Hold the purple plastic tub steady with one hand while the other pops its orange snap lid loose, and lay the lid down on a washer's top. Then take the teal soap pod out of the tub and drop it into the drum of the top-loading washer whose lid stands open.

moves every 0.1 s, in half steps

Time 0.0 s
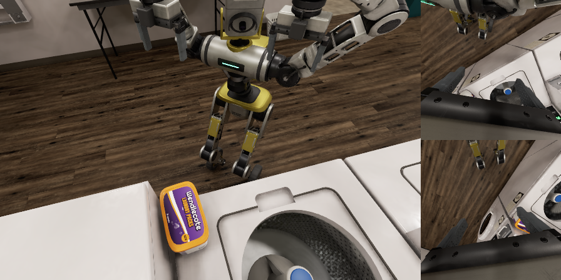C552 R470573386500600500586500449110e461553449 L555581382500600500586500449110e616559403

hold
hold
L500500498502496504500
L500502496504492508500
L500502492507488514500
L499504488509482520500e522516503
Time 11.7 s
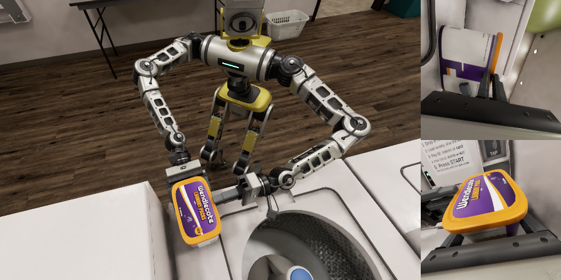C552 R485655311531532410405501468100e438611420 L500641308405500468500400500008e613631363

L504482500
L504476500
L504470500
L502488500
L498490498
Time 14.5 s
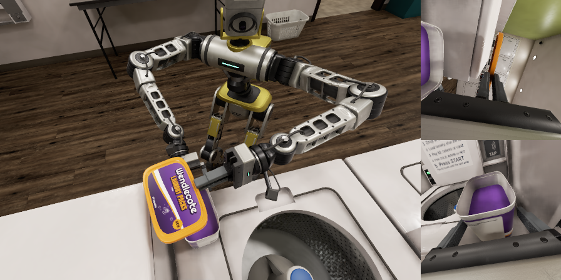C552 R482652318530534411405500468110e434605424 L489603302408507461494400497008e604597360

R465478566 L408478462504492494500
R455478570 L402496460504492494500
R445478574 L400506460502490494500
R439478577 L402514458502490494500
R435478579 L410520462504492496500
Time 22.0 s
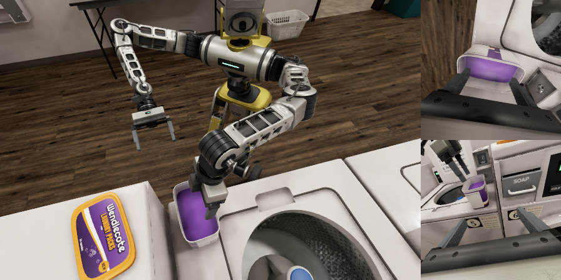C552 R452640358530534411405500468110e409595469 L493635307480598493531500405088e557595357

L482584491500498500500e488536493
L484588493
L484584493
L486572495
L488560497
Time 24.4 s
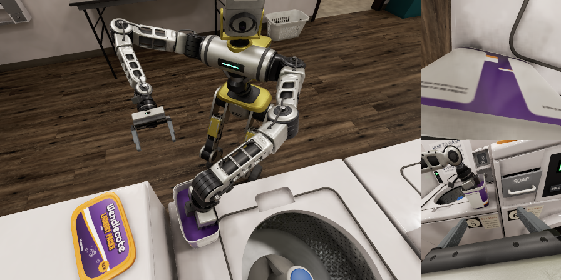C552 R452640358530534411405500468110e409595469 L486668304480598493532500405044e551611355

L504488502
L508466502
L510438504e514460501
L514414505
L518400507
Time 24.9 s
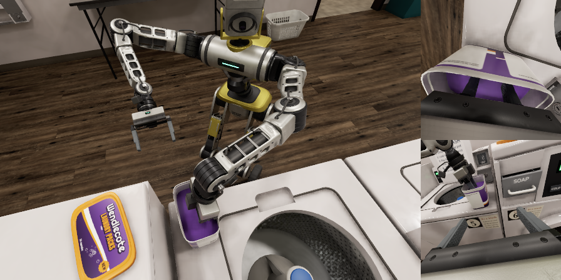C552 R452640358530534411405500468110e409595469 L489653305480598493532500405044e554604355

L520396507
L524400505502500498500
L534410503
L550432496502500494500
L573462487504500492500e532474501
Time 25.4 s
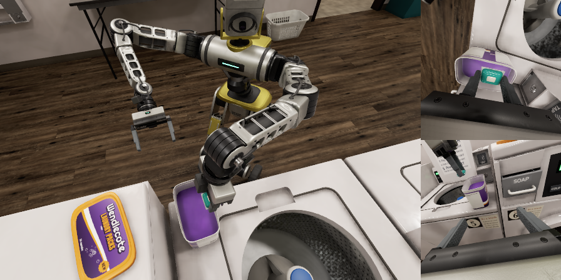C552 R452640358530534411405500468110e409595469 L499630305483598494532500405044e558593357

L589490480504500490500
L599510478503500488500
L599528478503500488500
L595544476503500488500
L591556478504500490500
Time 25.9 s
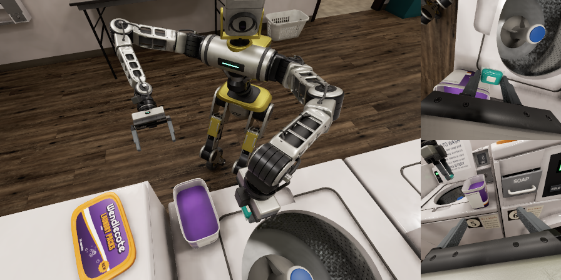C552 R452640358530534411405500468110e409595469 L525637299493600497532500405044e573594355

L585564480504500492500e554522496
L583568480504500492500e550522500
L579570480502500494500
L571574483502500494500
L557576485
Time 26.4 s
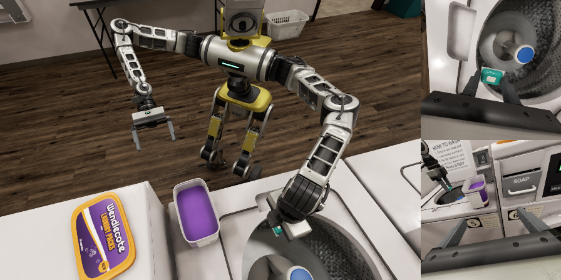C552 R452640358530534411405500468110e409595469 L546656294499600500532500405044e586601354

L538578490
L522582495500500498500
L514574497
L508558498e500518498
L506536500
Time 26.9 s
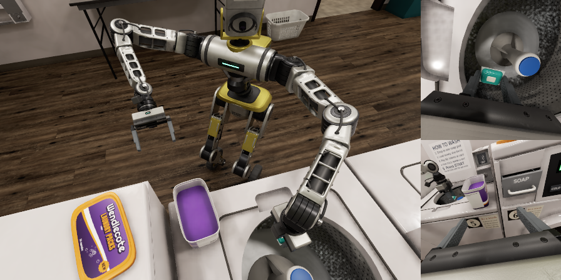C552 R452640358530534411405500468110e409595469 L551675293500600500532500405044e590610353

L502514500
hold
hold
hold
L500500500500500500526
hold
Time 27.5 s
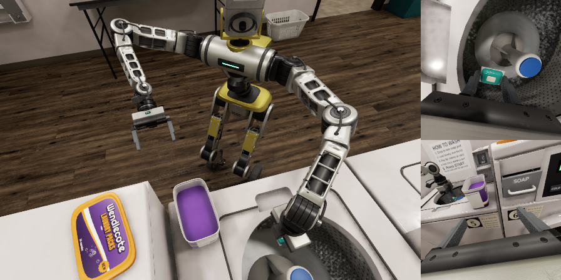C552 R452640358530534411405500468110e409595469 L551676293500600500532500405058e590610353

hold
hold
L500488500
L500468500
L498442500
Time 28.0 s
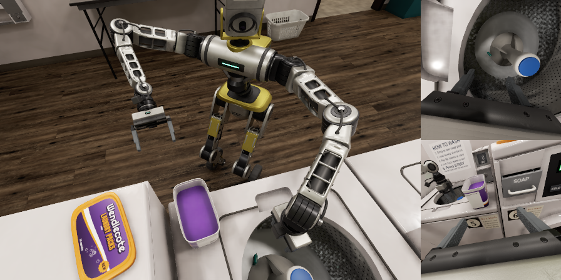C552 R452640358530534411405500468110e409595469 L551673293500600500532500405070e590609353

L498418500
L500404500
L500402500e488458507
L500412500e484460505
L500430500e484470505
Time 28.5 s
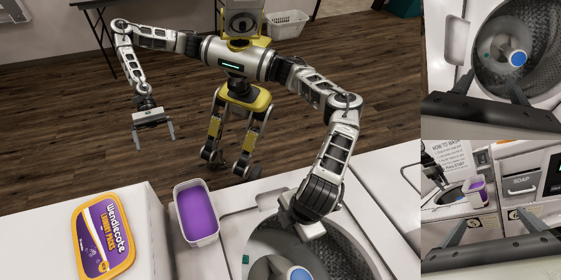C552 R452640358530534411405500468110e409595469 L551649293500600499532500405070e588600354

L500458500
L500484500
L500496500
hold
hold
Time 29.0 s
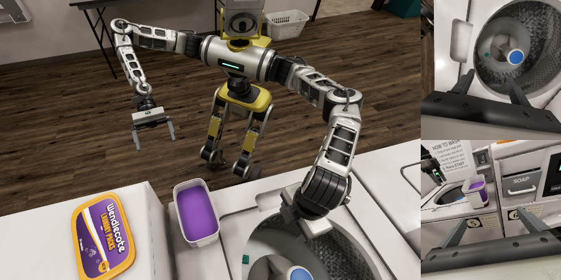C552 R452640358530534411405500468110e409595469 L551643293500600500532500405070e587597355

hold
hold
hold
hold
hold
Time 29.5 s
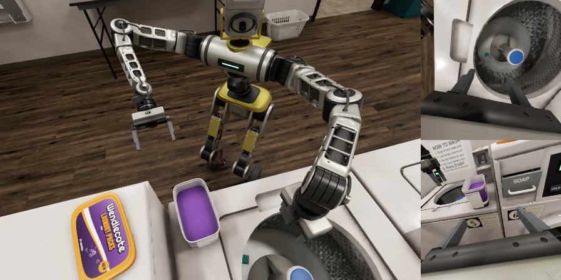C552 R452640358530534411405500468110e409595469 L551643293500600500532500405070e587597355

done
